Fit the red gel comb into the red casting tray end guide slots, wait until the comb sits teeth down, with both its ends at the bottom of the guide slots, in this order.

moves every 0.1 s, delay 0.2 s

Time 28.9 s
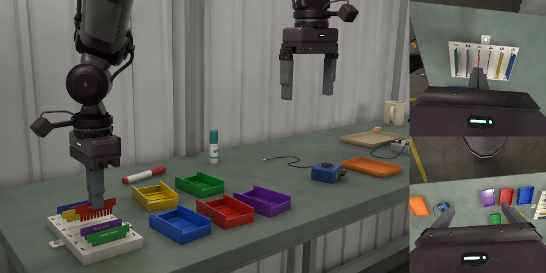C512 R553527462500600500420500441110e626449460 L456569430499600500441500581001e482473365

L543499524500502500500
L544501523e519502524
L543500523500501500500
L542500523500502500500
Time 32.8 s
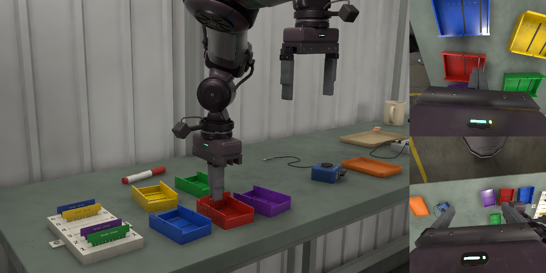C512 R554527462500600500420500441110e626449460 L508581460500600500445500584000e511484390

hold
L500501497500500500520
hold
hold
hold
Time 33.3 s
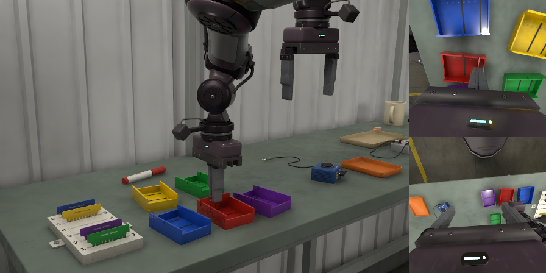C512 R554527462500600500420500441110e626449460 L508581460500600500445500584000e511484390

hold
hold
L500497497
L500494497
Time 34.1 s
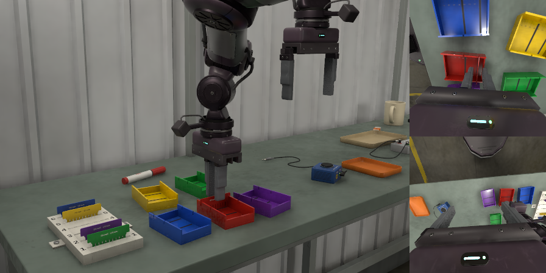C512 R554527462500600500420500441110e626449460 L508577460500600500445500584020e509482390

L500466497e499480499
L500466497e501483499
L500471497e502484500
L500478497e504487501
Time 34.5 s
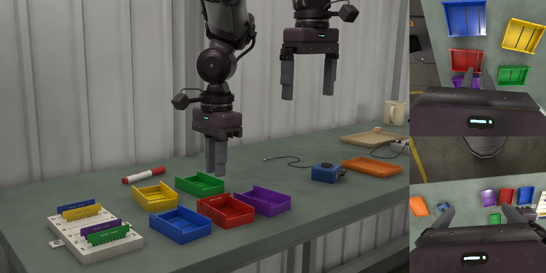C512 R554528462500600500420500441110e626449460 L508563460499600500445500584020e507473388

L500485498e505491502
L501492498e504497502
Le505500503
hold
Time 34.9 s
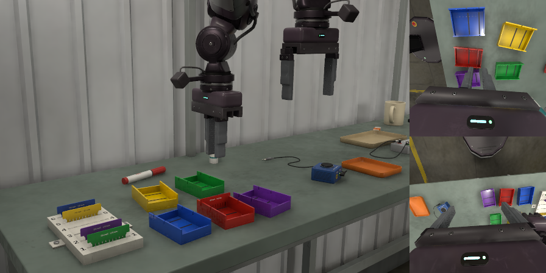C512 R554527462500600500420500441110e626449460 L508556461500600500445500584020e507467388

hold
hold
hold
hold
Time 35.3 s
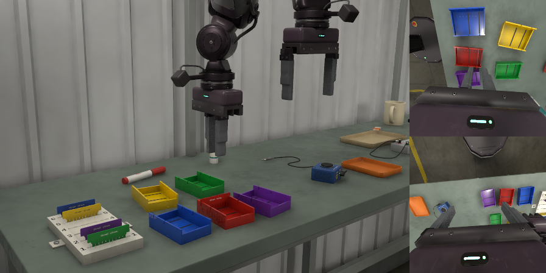C512 R554528462500600500420500441110e626449460 L508556460500600500445500584020e507467388

hold
hold
hold
hold
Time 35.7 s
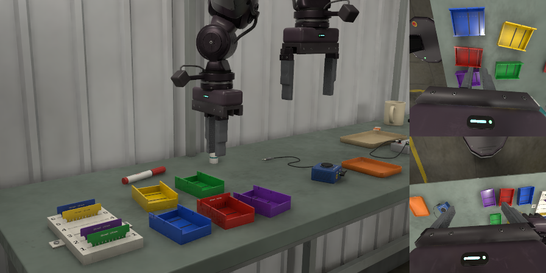C512 R554527462500600500420500441110e626449460 L508556460500600500445500584020e507467388

hold
hold
hold
hold
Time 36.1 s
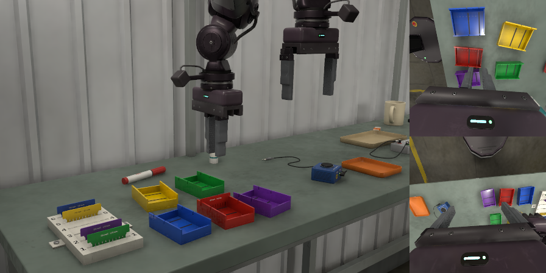C512 R554527462500600500420500441110e626449460 L508556460500600500445500584020e507467388

hold
hold
hold
hold
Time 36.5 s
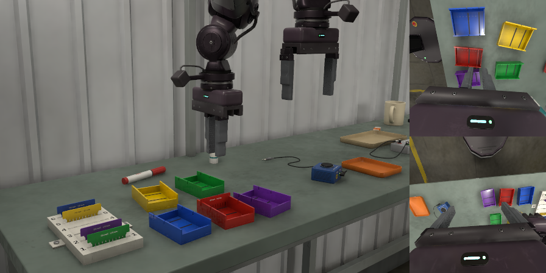C512 R554527462500600500420500441110e626449460 L508556460500600500445500584020e507467388

done
